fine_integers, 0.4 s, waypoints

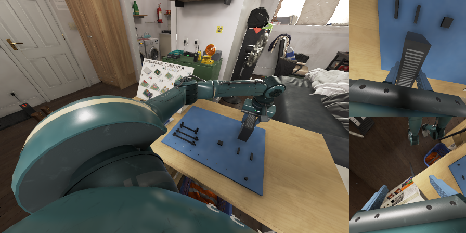R 329 -268 295, 1 1 -100, 0 100 1, 110. L 609 226 107, 19 9 -98, -41 91 0, 40. Base. Head 57 40. Camera 76 72 496, 42 64 -64, 84 -54 0
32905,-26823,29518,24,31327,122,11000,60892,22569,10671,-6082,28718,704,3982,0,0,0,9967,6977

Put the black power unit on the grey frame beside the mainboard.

32855,-26846,29514,24,31322,116,11000,49262,32784,12205,-5571,28815,680,0,3,3,-4,9960,6975
